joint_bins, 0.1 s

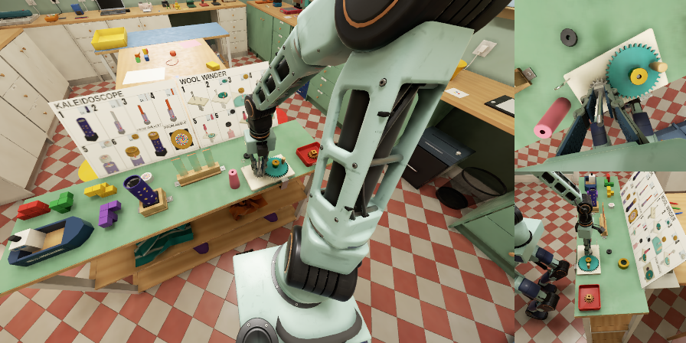R joints 26 17 34 126 -14 40 17, 405 26 813, 1 0 -100, 1 -100 0, 19. Torso joints 224. Camera -7 120 1352, 59 -12 -80, -20 -98 0

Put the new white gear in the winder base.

128 128 128 128 128 128 128 78 128
